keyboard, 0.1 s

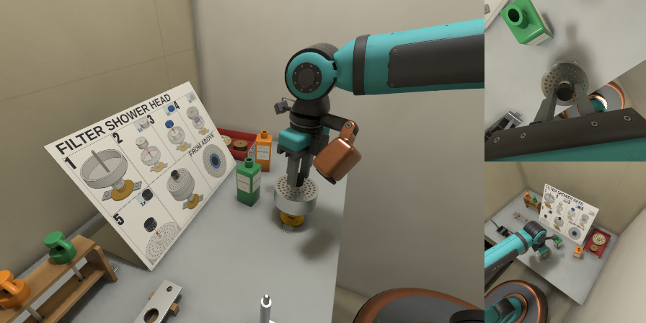R 122 323 424, -1 100 0, 75 0 66, 35. Camera 458, -1 56 83, 100 1 0

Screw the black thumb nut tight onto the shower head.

-
